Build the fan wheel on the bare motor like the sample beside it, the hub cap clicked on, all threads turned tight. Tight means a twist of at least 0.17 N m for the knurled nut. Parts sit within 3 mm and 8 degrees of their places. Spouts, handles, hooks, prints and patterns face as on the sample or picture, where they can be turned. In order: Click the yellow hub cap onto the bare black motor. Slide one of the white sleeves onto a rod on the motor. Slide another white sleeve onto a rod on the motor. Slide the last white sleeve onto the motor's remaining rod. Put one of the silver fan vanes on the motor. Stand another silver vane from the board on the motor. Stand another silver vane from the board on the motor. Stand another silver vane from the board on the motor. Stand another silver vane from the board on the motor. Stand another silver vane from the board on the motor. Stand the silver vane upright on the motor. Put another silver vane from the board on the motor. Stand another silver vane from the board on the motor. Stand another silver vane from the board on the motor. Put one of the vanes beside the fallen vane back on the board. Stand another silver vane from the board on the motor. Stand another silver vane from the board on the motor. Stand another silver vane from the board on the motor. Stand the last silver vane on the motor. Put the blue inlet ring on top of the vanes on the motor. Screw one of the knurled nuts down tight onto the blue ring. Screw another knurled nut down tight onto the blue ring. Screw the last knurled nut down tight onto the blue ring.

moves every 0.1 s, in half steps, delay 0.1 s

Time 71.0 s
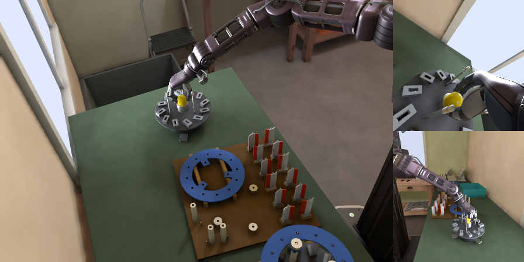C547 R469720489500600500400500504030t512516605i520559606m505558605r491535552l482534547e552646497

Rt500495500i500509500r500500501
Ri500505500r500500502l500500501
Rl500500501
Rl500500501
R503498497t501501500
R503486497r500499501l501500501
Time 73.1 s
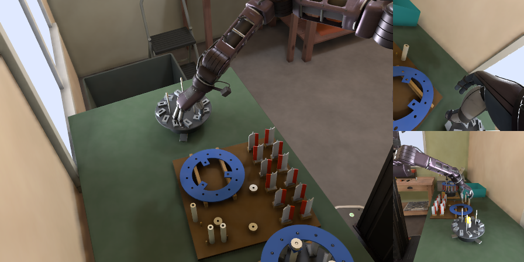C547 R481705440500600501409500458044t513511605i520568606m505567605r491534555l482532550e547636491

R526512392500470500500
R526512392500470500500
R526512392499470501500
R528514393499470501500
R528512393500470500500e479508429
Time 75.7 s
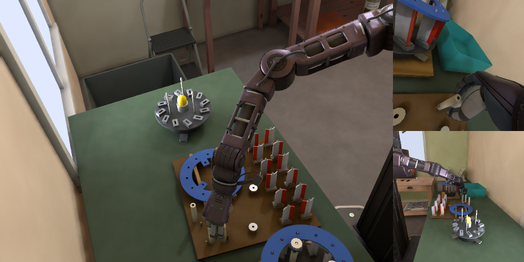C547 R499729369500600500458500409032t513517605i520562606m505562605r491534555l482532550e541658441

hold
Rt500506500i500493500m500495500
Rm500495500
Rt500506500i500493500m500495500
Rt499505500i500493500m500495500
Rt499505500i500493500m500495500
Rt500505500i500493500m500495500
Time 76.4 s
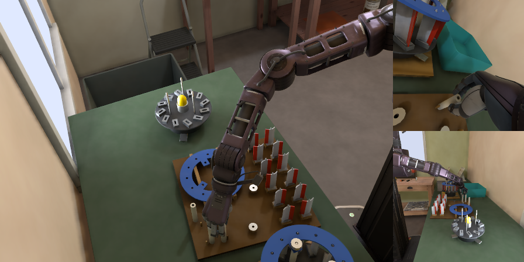C547 R499729369500600500458500409016t513525605i520552606m505555605r491534555l482532550e541658441

Rt500506500i500493500m500495500
Rt500501500i499498499m500495500
Rm500495500
Rt501500499m500494500
Rt501507498i500495499m500499499
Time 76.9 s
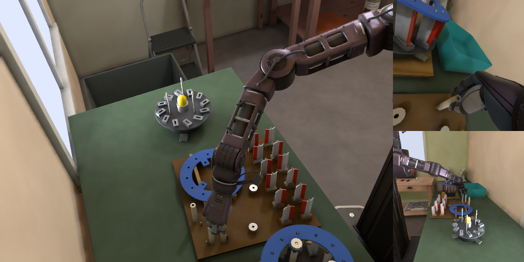C547 R498729369500600500458500409009t512526605i520548606m505547606r491534555l482532550e541658441

Rt501512497i499493498m500499498r500500499l500501499
Rr500500497l500500498
Rt501510498m500497499
Rl500500498
Rm499496498r500500498l501500498
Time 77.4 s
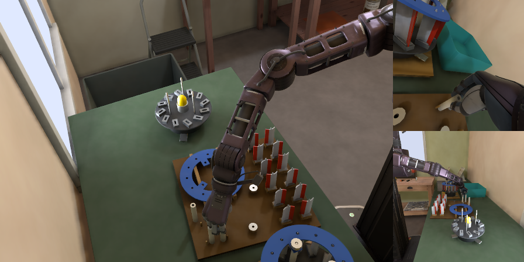C547 R499729369500600500458500409007t511528605i520547606m506548605r491534553l482533548e541658441

R503488500
R503468500t503509497r500500498l500500498
R501448513t503510497r500501498
R498440535500504500500l500501499
R493442565500508500500r500501498l500501499e487446565
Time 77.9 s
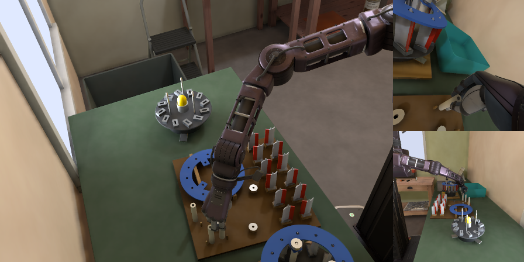C547 R498722371500600500458500409007t511528605i520547606m505548605r492534550l482533545e539651447

R488450589500512500500t503511497i498493498e495448585
R486456604501514499500m500496499r500501498l500501499e502454592
R486460607501514499500l500501499
R486462607500514500500m500496498l500501499
R486462607500514500500
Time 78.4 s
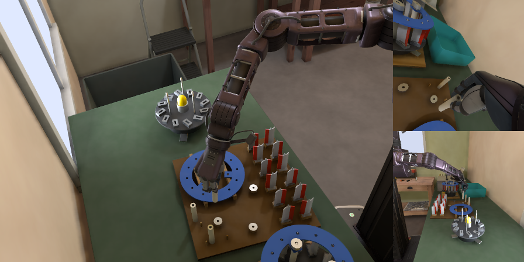C547 R494710396500600500448500415007t512528605i520548606m505547605r492535548l482535544e540640470

R486462610500514500500
R486460610501514499500e532476580
R486462610501516499500
R485462609500516500500
R485462609500514500500
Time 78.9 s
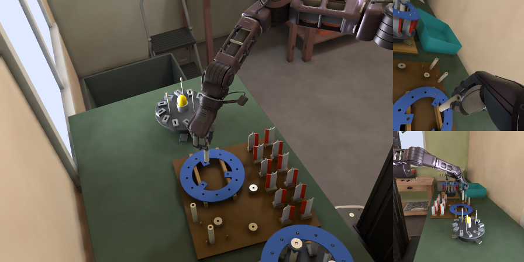C547 R489700424500600500437500422007t512528605i520548606m505547605r492535548l481535543e548636491

R485462609501514499500
R485460609503514500500t501511497i499492497r500501499l500500499
R485460609501516501500e534492545
R486462607500514500500e535490539
R485462606500514500500
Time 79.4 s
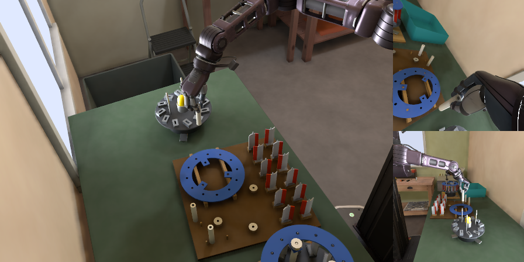C547 R484690453500600500427500431006t511528605i521546606m505547605r492536547l481535543e557635505

R485464609500514500500
R484468610501516499500
R487482596503514500500
R492506563501510501500
R496518534
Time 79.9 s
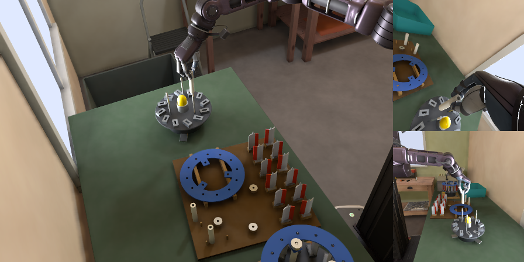C547 R480684480500600500419500441006t511528605i521546606m505547605r492536547l481535543e562636510

Rt504511497
hold
hold
hold
hold
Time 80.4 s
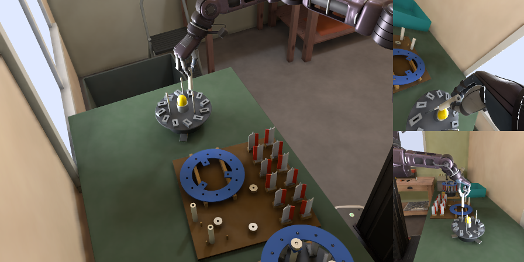C547 R479686483500600500419500442006t511528605i521546606m505547605r492536547l481535543e562636510

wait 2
R503504497497500494500
R503510497493500490500
R503510497
R503506497
R503504497
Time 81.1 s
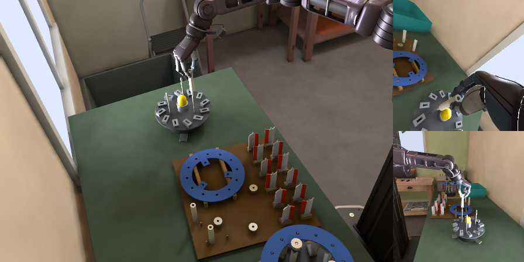C547 R479688482504600497419502442006t511528605i521546606m505547605r492536547l481535543e561637509

R501504499
R501504499
R500504497
R501506499t503512496m500497499
R503506497
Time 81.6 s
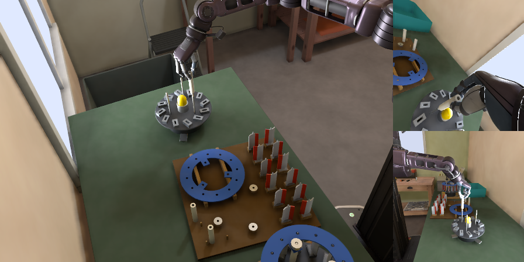C547 R479689482504600497419502442006t511528605i521546606m505547605r492536547l481535543e560638508

R504504499
hold
Rt503511497i497492497
hold
hold
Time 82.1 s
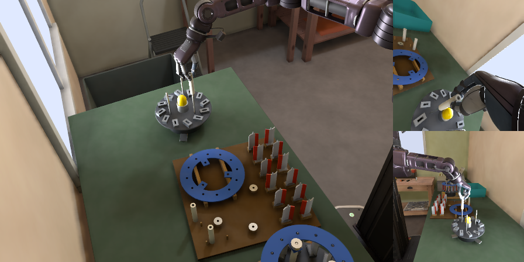C547 R479690483504600497419502442006t512529605i520547606m505548605r492536547l481535543e560638508

R504520499497500503500
R504542499496500504500
R503560500
R501566499e492520491
R503572497e488520487
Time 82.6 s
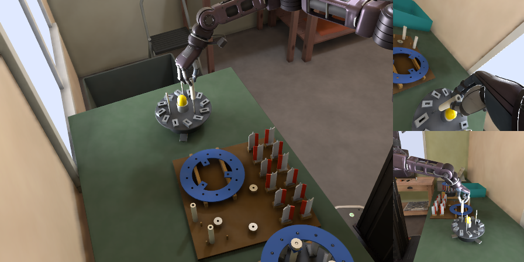C547 R480700483503600495419499442006t512528605i520547606m505548605r492536547l481535543e560642508

R503568497e490526487
R503554500
R503538497
R503518497
hold
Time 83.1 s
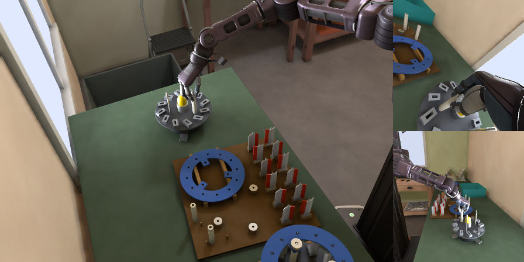C547 R480714482503600495419499442006t512528605i520547606m505548605r492536547l481535543e558647505

hold
R501496499t502509498i499494498m500498499
Rt501503499i500498499m500499499
R501496499t500499500i500501500m500501500
R503492497t500497500i500503500m500503500
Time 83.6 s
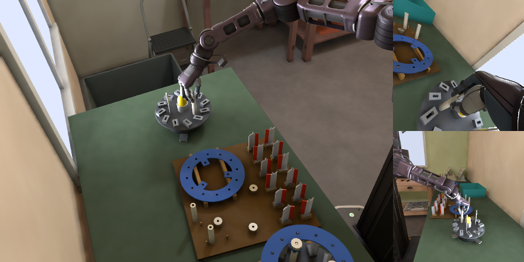C547 R479714483503600495419499442008t511527605i521548606m505548605r492536547l481535543e558647505

R504476499t500495500i500505500m500505500
R504458499t501488499i499514499m500515500r500499504l501499503
R504448499t501491499m500511500r500499503l500499503
R504446493i499508499r500498505l501498505
R504458466500502500500t500499500i500502500r500500503l500499503
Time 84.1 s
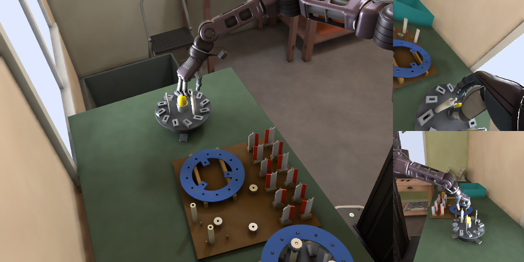C547 R480704482502600495419499442033t512517604i519562605m505561605r492535551l482534546e560643508

R506474436501504501500r500500503l500500503
R509492408501506501500r500500502l500500501
R511506393501508501500l501500501
R511512384500508500500r500500502l501500501
R511514384500508500500
